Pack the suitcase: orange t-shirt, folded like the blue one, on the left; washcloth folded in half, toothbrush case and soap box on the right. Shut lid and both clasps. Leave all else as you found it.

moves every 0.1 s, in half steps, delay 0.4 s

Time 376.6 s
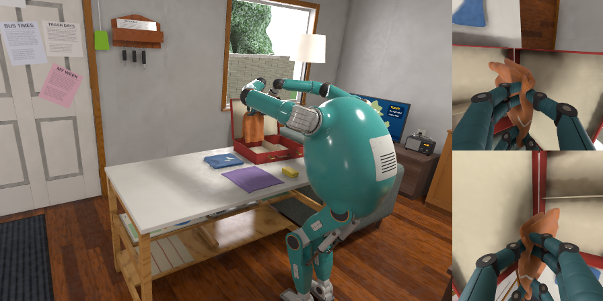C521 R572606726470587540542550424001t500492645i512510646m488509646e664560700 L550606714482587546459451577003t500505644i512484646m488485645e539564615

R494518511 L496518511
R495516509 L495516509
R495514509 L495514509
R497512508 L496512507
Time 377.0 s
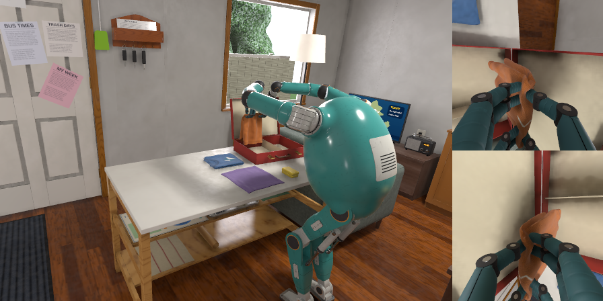C521 R570611729470586540542550424001t500492645i512510646m488509646e662563700 L548611717482587547458450576003t500505644i512484646m488485645e541567617

R498510506 L498510506
hold
hold
hold
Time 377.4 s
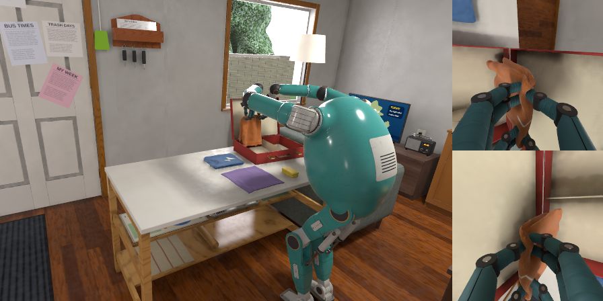C521 R569614731470586540542550424001t500492645i512510646m488509646e661565700 L547614719482587547458450576003t500505644i512484646m488485645e542569619

R500500500
hold
hold
hold
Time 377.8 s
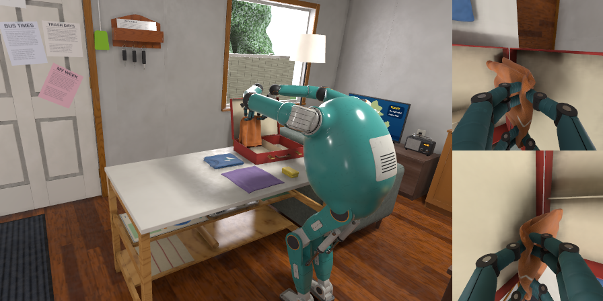C521 R569615732470586540542550424001t500492645i512510646m488509646e661566700 L546615720482587547458450576003t500505644i512484646m488485645e543569619

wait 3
R501502498 L501502498
R502506494 L501506496499500497500
R502508494 L502510494
R504508495 L503508492
R504508493498500499500 L504508493
R504508493 L504508493498500499500
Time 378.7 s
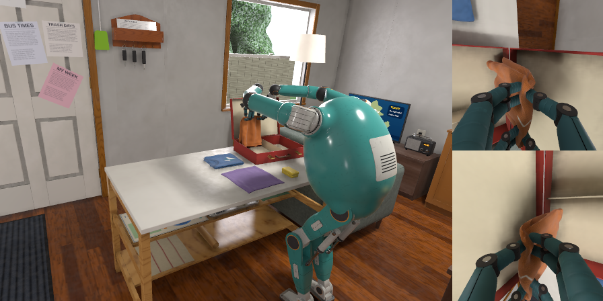C521 R569616731470586540542550424001t500492645i512510646m488509646e661566700 L547616720482587547458450576003t500505644i512484646m488485645e542570619

R504508495 L504508495
R504508495 L504508495
R503508492498500499500 L504508493498500499500
R503508492 L503508492
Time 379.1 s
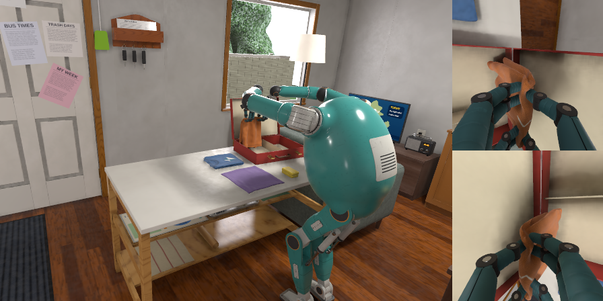C521 R570617730470587540542550424001t500492645i512510646m488509646e662567700 L547617718483587546458451576003t500505644i512484646m488485645e541570618

R503508492498498499500 L502508494
R504508495 L504508495
R504508493498500499500 L504508493499500497500
R504508493 L503508492
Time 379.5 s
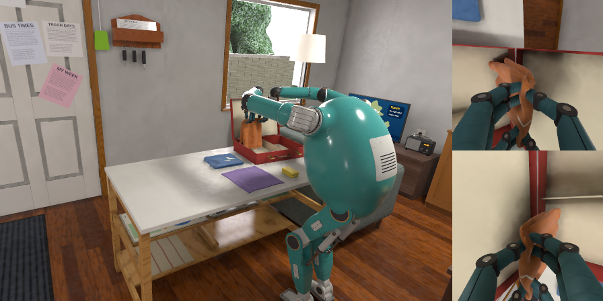C521 R571619729470587539542549423001t500492645i512510646m488509646e662568701 L548619717483588545458452577003t500505644i512484646m488485645e541571618

R503508492 L503508492498500499500
R503508492498500499500 L504508493
R504508493 L504508493498500499500
R504508493498500499500 L502506494
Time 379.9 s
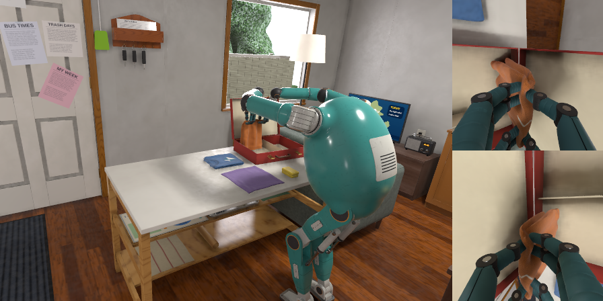C521 R571621727470588538542548423001t500492645i512510646m488509646e663568701 L549621715484588544457453578003t500505644i512484646m488485645e540572617

R504508493 L502506494
R504508493 L504508493499500497500
R502508494499500497500 L504508493
R502508494 L504508493498500499500
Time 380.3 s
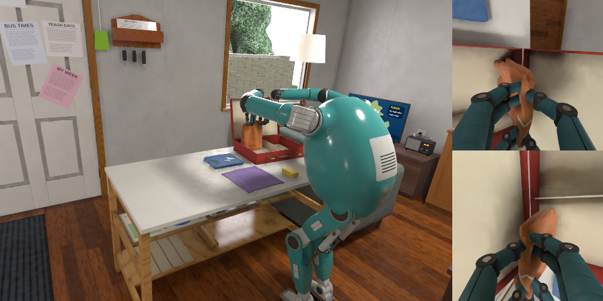C521 R572623726471588537542547422001t500492645i512510646m488509646e664569701 L550623714484589543457454578003t500505644i512484646m488485645e539573616

R503506492498500499500 L504508493
R504508493 L504508493498500499500
R504508493498500499500 L503508492
R504508493 L503508492498500499500
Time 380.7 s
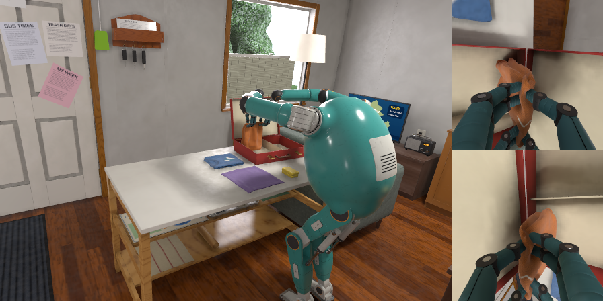C521 R573625724471589536543546422001t500492645i512510646m488509646e664570701 L550624712485589542457456579003t500505644i512484646m488485645e538573616

R504508493498498499500 L502508494
R504508493496498499500 L504508495499498497500
R504508493 L504508493
R504506495 L504506493498500499500
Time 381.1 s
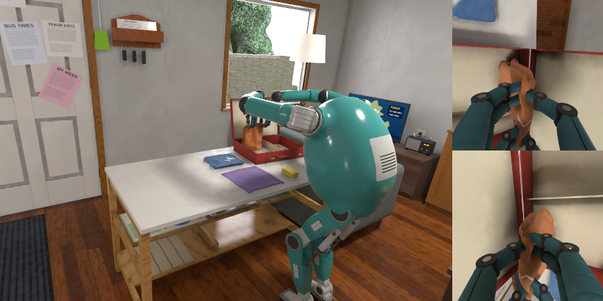C521 R574626723472589535543545421001t500492645i512510646m488509646e664571701 L551626711485590541457457579003t500505644i512484646m488485645e538574615

R504506493499500497500 L503508492496500499500
R503508492 L504508493
R503508492498500499500 L504508493498500499500t500481489
R504508493498500499500 L503508492498500499500
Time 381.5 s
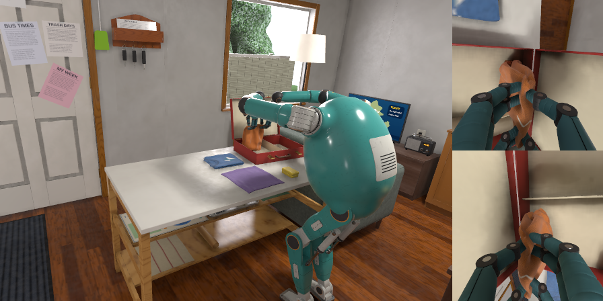C521 R575628721472590533544543421001t500492645i512510646m488509646e665571702 L552628709486590540456458579003t500505644i512484646m488485645e537575615

R504506493498500499500 L503508492
R504508493498500499500 L504508493499500497500
R504508493498500499500 L504508493
R504508493498500499500 L504506493498500499500
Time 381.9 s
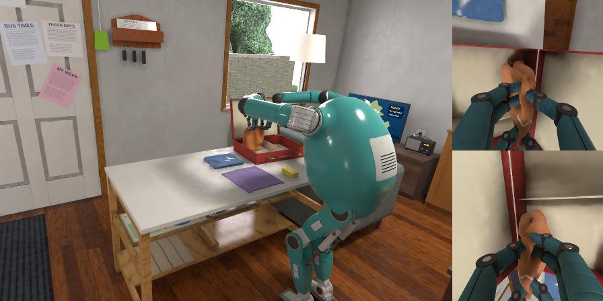C521 R575630719473591533544542420001t500492645i512510646m488509646e665572702 L553630708487591539456460580003t500505644i512484646m488485645e537576614

R503508492499500497500 L504506493496500499500
R503508492497500497500 L504508493
R504508493 L504508493498500499500
R504508493498500499500 L503508492498500499500
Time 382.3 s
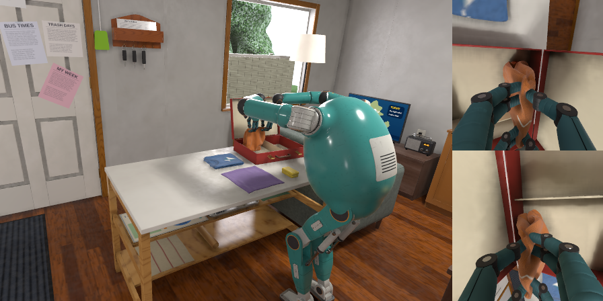C521 R576632718474591531544540420001t500492645i512510646m488509646e666573702 L554632706488592538456461581003t500505644i512484646m488485645e536577613

R504506493498500499500 L504508493
R504506493e500496500 L504508493498500499500
R504508493498500499500 L503508492497500497500
R503508492 L503508492
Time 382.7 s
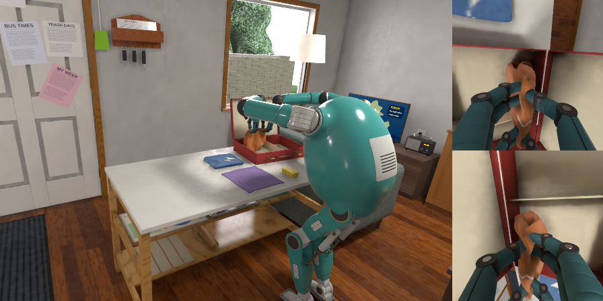C521 R577633716475592530544538419001t500492645i512510646m488509646e666573702 L555633705488593536455463581003t500505644i512484646m488485645e536577613

R503508492496500499500 L503508492498498499500
R503506492 L504506493498500499500
R504506493498498499500 L504508493498500499500
R504508493499498497500 L504508493498500499500
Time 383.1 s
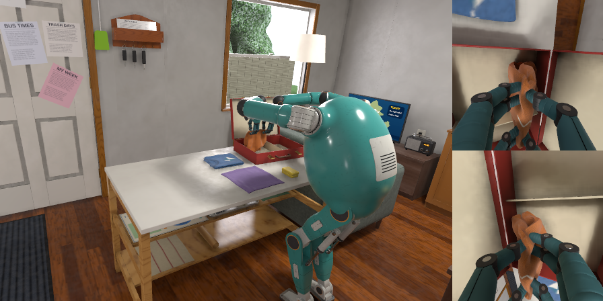C521 R578635715475593529544537418001t500492645i512510646m488509646e666573702 L556635703489593534455465582003t500505644i512484646m488485645e535578613

R503508492499500497500 L504506493496500499500
R503508492498500499500 L503506492
R504506493498500499500 L503508492
R504506493496500499500 L503508492499500497500
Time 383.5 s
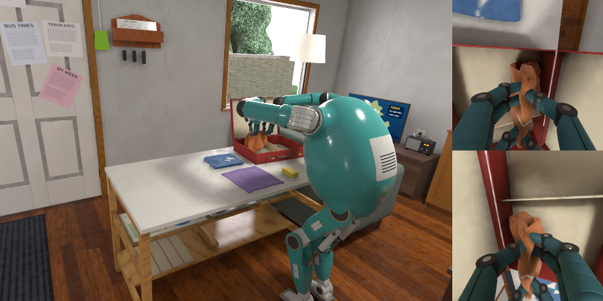C521 R579637713476593527545535418001t500492645i512510646m488509646e667574702 L556637701490594533455466582003t500505644i512484646m488485645e535579612

R504508493 L504508493497500497500
R504508493498500499500 L504508493
R504508493498500499500 L504508493498500499500
R504508493498500499500 L503508492498500499500
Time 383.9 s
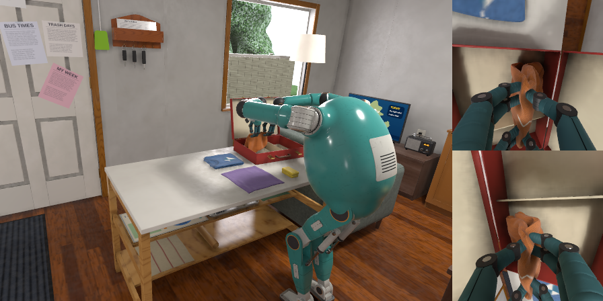C521 R580638711477594525545533417001t500492645i512510646m488509646e667575702 L557638699491594531455468583003t500505643i512484646m488485645e534580612

R503508492497500497500 L503508492496498499500
R503506492 L504508493
R504506493498500499500 L504506495498500499500
R504508493498500499500 L504506493498500499500
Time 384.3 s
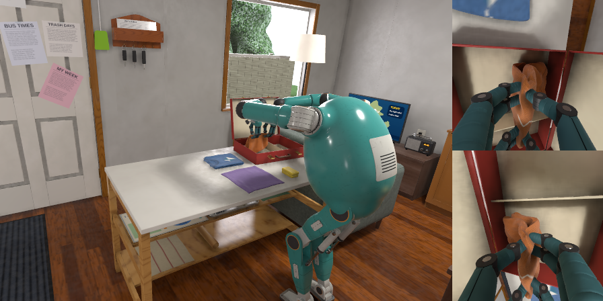C521 R581640710478594524546532417001t500492645i512510646m488509646e667576702 L558640698492595530454470584003t500504643i512484646m488485645e534580611

R504508493498500499500 L504506493499500497500
R504508493496500499500 L503508492497500497500
R504508493 L503508492
R503506492498500499500 L504508493498500499500
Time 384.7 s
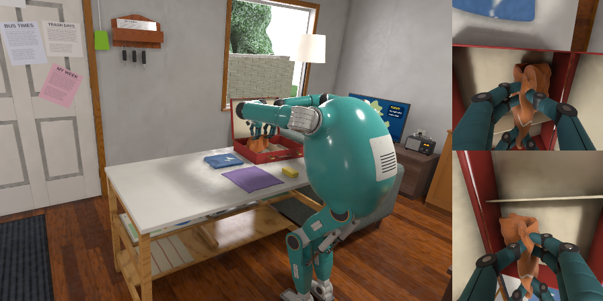C521 R582642708479595522546530416001t500492645i512510646m488509646e667576702 L559642697492596528454471584003t500504643i512484646m488485645e534581611

R504508493499500497500 L504508493498500499500
R504508493497498497500 L504508493496500499500
R503508492 L503508492
R503506492498500499500 L503508492498500499500
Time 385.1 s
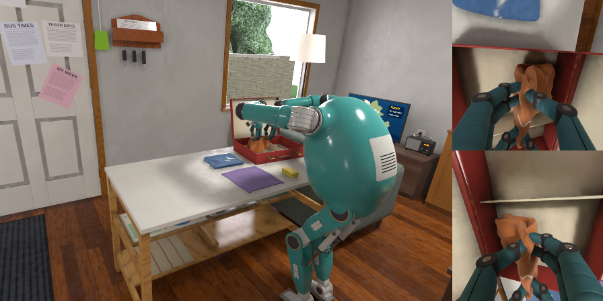C521 R582643707480596521546528416001t500492645i512510646m488509646e668577702 L560643695494596526454474585003t500504643i512484646m488485645e534582611

R504508493496500499500 L503508492499500497500
R504508493 L504506493497500497500
R504506493498500499500 L504506495
R504506493498500499500 L504508493498500499500
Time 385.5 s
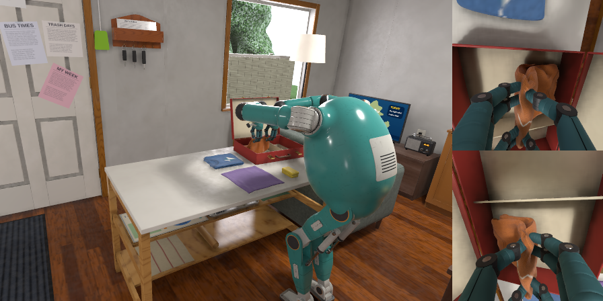C521 R583645705481596519547526415000t500492645i512510646m488509646e668578702 L561645693494597525454475585003t500504643i512484646m488485645e534583611

R504508493496500499500 L504508493496498499500
R503508492 L503506492
R503508492497500497500 L504506493496500499500
R504508493 L504508493
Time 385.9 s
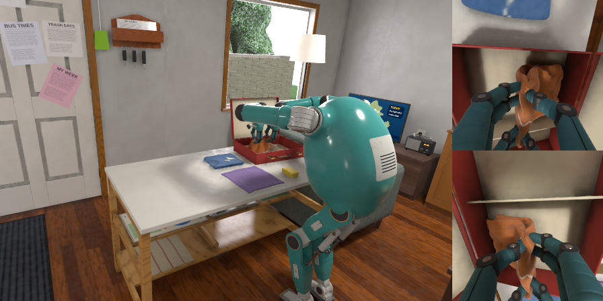C521 R584647703481597517547524415000t500492645i512510646m488509646e668579702 L562647692496597523453477586003t500504643i512484646m488485645e533583610

R504508493498500499500 L504508493499500497500
R504508493498500499500 L503508492497500497500
R504506493496500499500 L503508492
R504506493496500499500 L504508493498500499500
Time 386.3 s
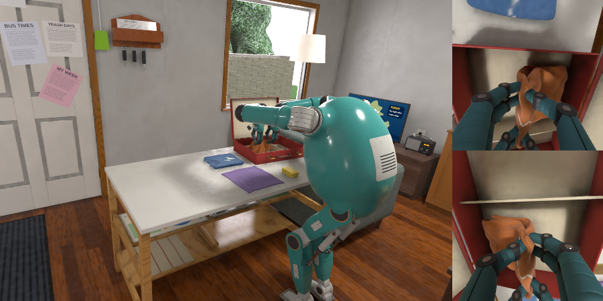C521 R585648702483597515547522414000t500492645i512510646m488509646e668580702 L562648690496598521453480586003t500504643i512484646m488485646e533584610

R504506493496500499500 L504508493496500499500
R503508492 L504506493
R503508492499500497500 L504506493498500499500
R504506493497500497500 L503508492496500499500
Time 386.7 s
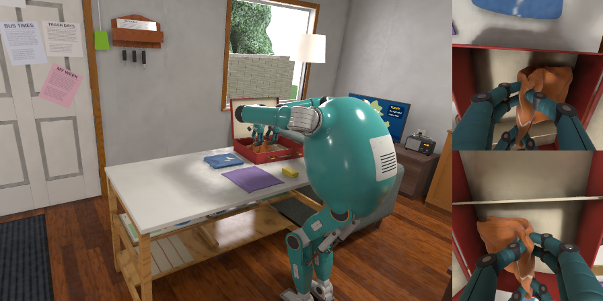C521 R586650700484598513547519414000t500492645i512510646m488509646e668581702 L563650689498598519453482586003t500504643i512484646m488485646e533585610

R504506493 L503508492e500496500
R504508493496500499500 L504506493497500497500
R503508491 L504506493
R503506491496500499500 L503508492
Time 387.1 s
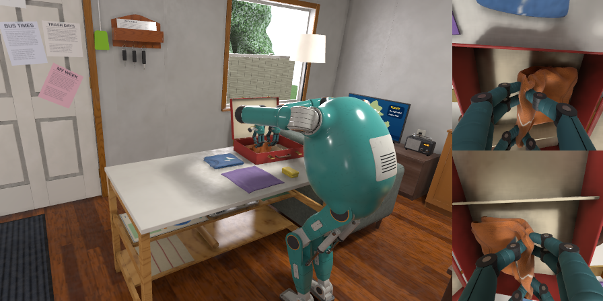C521 R587652699485598511547517414000t500492645i512510646m488509646e668582702 L564652687498598517453484587003t500504643i512484646m488485646e533586610

R505506491 L503506492496500499500
R504506493498500499500 L505506491
R504508493496500499500 L507508492496500499500
R503506492 L504508493
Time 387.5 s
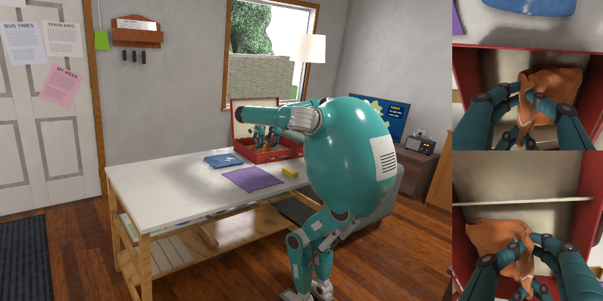C521 R588653697486599509547515413000t500492645i512510646m488510646e668583702 L565653685500599515453487587003t500504643i512484646m488485646e533586609

R503506492499498497500 L503506492497498497500
R505506491497498497500 L503506491
R505506491496500499500 L505506491496500499500
R504506493496500499500 L504506493
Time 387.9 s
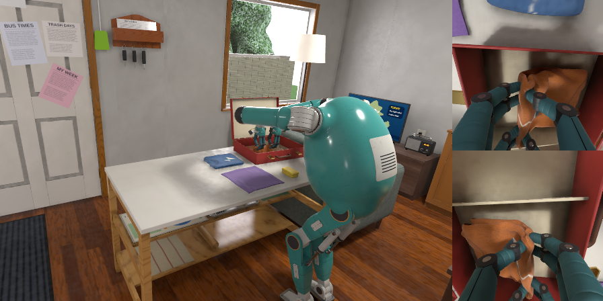C521 R589655695487599507547512413000t500492645i512510646m488510646e669584702 L566655683501599512453489587003t500504643i512484646m488485646e533587609

R504506493 L504506493496500499500
R505506491496500499500 L503508491
R505506491 L505506491497500497500
R503506492496500499500e498496499 L504506493
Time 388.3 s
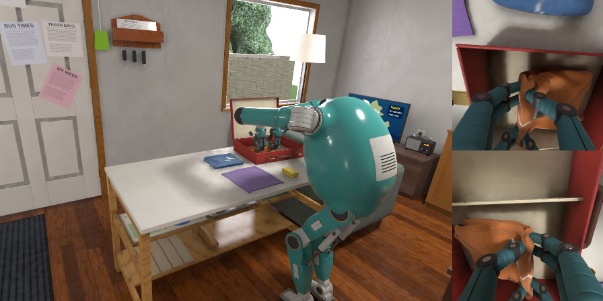C521 R590656693488599505548510413000t500492645i512510646m488510646e669584702 L567656682502599511452492587003t500504643i512484646m488484646e533588609

R503506492497500497500 L504506493496500499500
R504506493 L505506491496500499500i500518492
R505506491496500499500 L503506491
R504504493 L503504492498500499500
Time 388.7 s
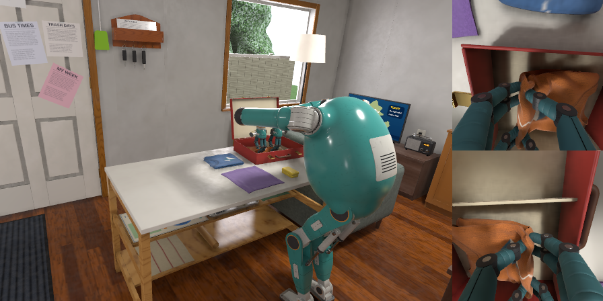C521 R591657691489599503548508413000t500492644i512510646m488510646e669585702 L568658680503600508452494588003t500504643i512484646m488484646e533588609

hold
hold
R500500500
hold
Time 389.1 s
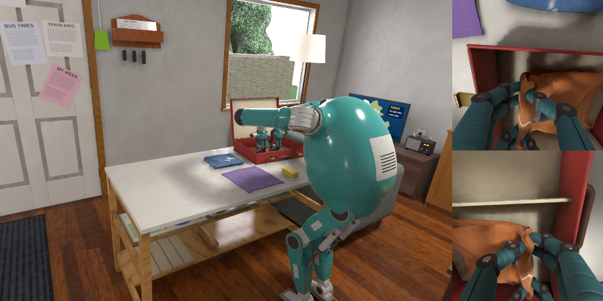C521 R592659690491600500548505412000t500492644i512510646m488510647e669585702 L569659678504600507452496588003t500504643i512484646m488484646e533589608

hold
R500504500499500497500 L499502502
R499506502 L499506504499498497500
R498508506 L498508506
R497508508 L498508506500500500500
R496510507 L498510506
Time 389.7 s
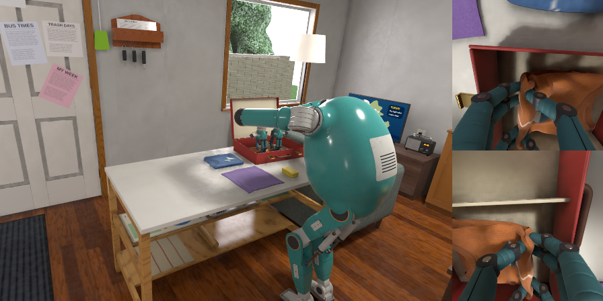C521 R592659689491600500548504412000t500492644i512510646m488510647e669585702 L569659678504600506452497588003t500504643i512484646m488484646e533589608

R496510507 L496510507
R496508507 L496510507
R496508505 L497510508
R498508506 L498508506
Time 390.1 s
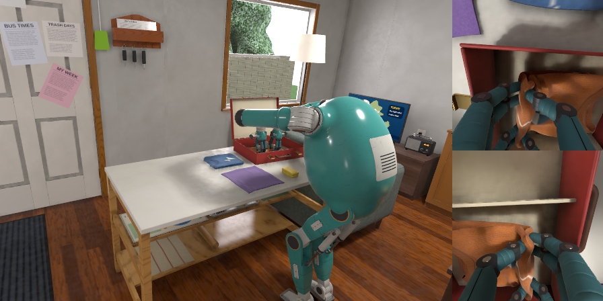C521 R591661690492600499548503412000t500492644i512510646m488510647e668586701 L569661679505600506452497588003t500504643i512484646m488484646e534590609

R499506504 L497506503
R499504502
hold
hold
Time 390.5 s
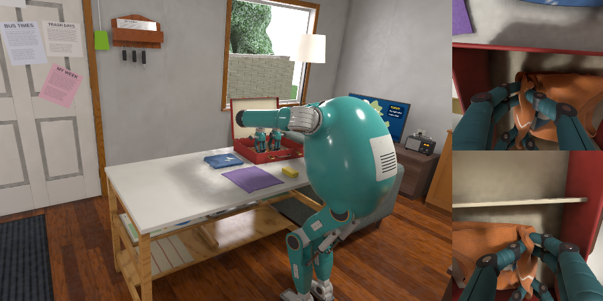C521 R591663692492600499548503412000t500492644i512510646m488510647e667587701 L568663680505600505452498588003t500504643i512484646m488484646e535591610

L499500502
hold
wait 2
Rt500521488i500484492m500483491 Li500518493
Rt500511493i500492496m500491495 L499498502t500492495i500511496m500509497
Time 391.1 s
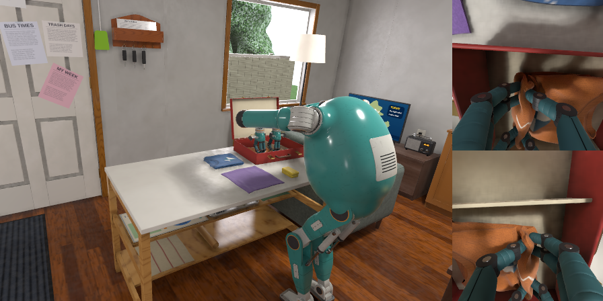C521 R591663692492600499548504412000t500492644i512510646m488510647e667588701 L568664681505600506452497588003t500504643i512484646m488484646e535592610

Rt500493499i500506500m500506499 Lt500511501i500499499m500498500
Rt500482501i500515501m500515500 Lt500522502i500491500m500490501
Rt500480502i500516501m500516501 L503500499t500523502i500489500m500489501
R498498499t500484502i500513501m500514501 Lt500518501i500490501m500490501
Rt500494500i500505500m500506500 L501498498498500499500t500506500i500496500m500496500
R501496498498500499500t500499500m500501500 Lm500499500
Rt500501500 L501498498i500501500m500501500
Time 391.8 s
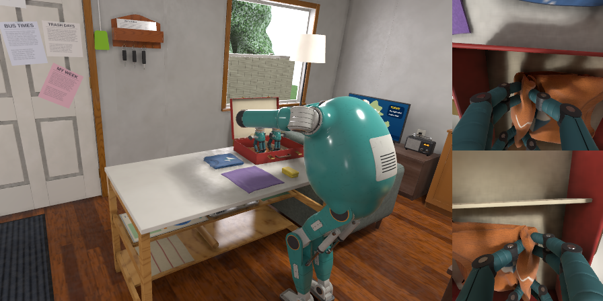C521 R591664692492600499548504412012t500486644i512515646m488515646e667588701 L568663681505600506452497588014t500513644i512482646m488482646e535591610

R501498498t500501500 L501498498t500496499i500504499m500504499
R501496496498500499500 L501496496498500499500t500492498i500507498m500507498
R501492496 L501492496t500491498i500507498m500508498
R504490495499500497500 L504490495498500499500t500495499i500504499m500505499
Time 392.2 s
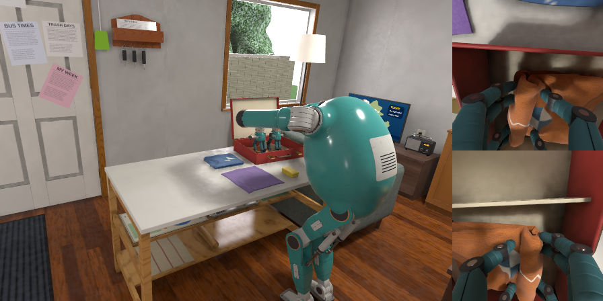C521 R591663692492600499548503412038t500472645i512526647m488527647e667588701 L568663680505600505452498588038t500528645i512474646m488473647e535591610

R504488493 L504488493i500501501
R504486493 L503488492498500499500t500501501m500500501
R505486491 L503486492t500502501
R505486491 L505484491m500499501
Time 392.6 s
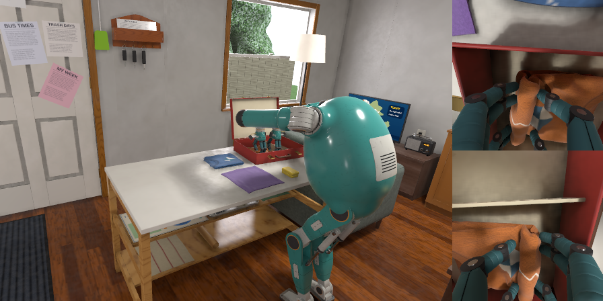C521 R591662691493600498548502412037t500473645i512526647m488526647e667587701 L568662680505600504452499588023t500521643i512480645m488480645e535591610

R505484491 L508482490
R505482491 L508482490t500505501i500494501m500494501
R506480489 L505480491t500506501
R505480491498500499500 L503480492
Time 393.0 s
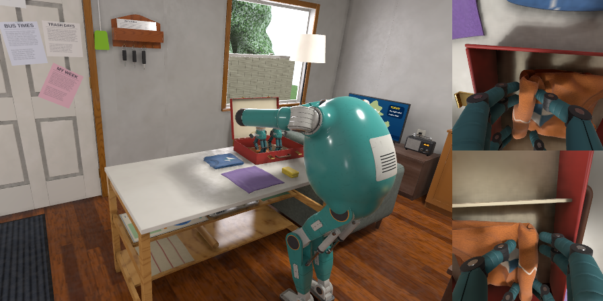C521 R592659689493600498548501412037t500473645i512526647m488526647e668586701 L569659678506600503452500588024t500521644i512480646m488481646e534589609

R503478492 L503478492
R502476494 L504478493
R503476497 L504476495m500499500
R503474497 L501474496
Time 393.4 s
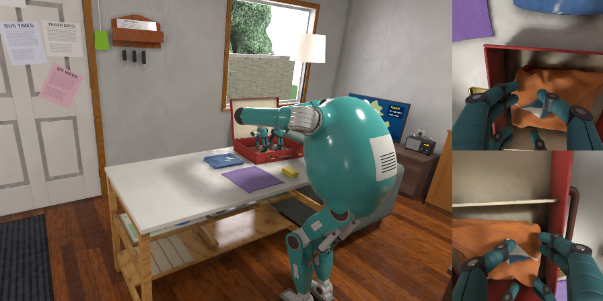C521 R593655688493600498548501412036t500473645i512525646m488526647e669584702 L570655676506600503452500588031t500525645i512476646m488477647e533587608

R501472496 L501472498
R501470496 L501468498
R501466498 L503468497
R501464498 L503466497
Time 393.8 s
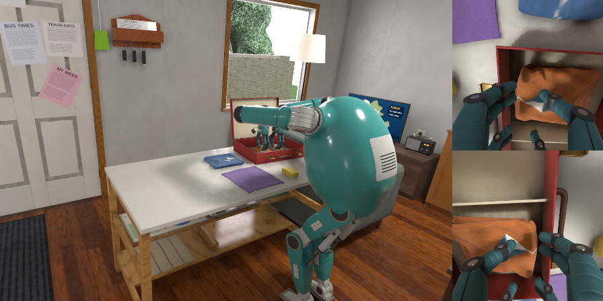C521 R594650686493600497548501412036t500473645i512526646m488526647e670581702 L571650674506600503452500588036t500527645i512474647m488475647e531585608

R501464498e504474501 L501462498
R500460500 L500460500
R500462500 L500462500
R500478500 L500478500
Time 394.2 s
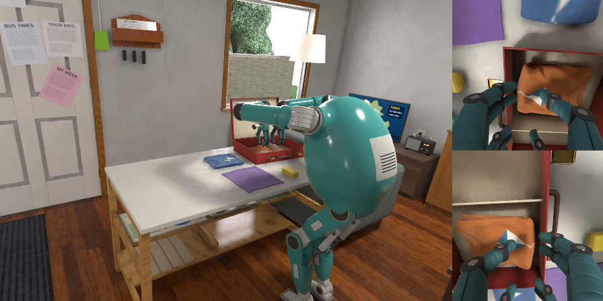C521 R594643685493600497548501412036t500473645i512526646m488526647e670578703 L571643674506600503452500588036t500527645i512474647m488474647e531581607

R500492500 L500492500
R500500500
hold
R499500497t500497500i500503500m500503500 L501500498t500503500i500497500m500497500
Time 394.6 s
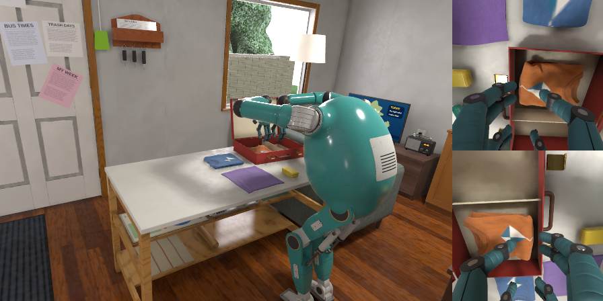C521 R594635685493600497548501412036t500473645i512526646m488526647e671573703 L572635674506600503452500588036t500527645i512474647m488474647e530577607

R498500489 L496500488
R493500478 L489502475i500497500
R490502469501498498500 L484502465
R488502462 L483502458497498501500
R486502459503498499500 L480502453
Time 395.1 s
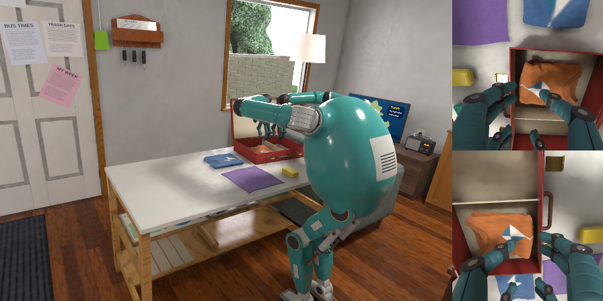C521 R594634685493600497548500412037t500472645i512526646m488526647e671572703 L572634673506600503452500588037t500528645i512474647m488474647e530576607

R485502457503498499500 L480502449499498502500
R485504452501498496500 L478504446499498502500
R483506450 L475506443497498501500
R482506447501498498500 L475506438497498501500
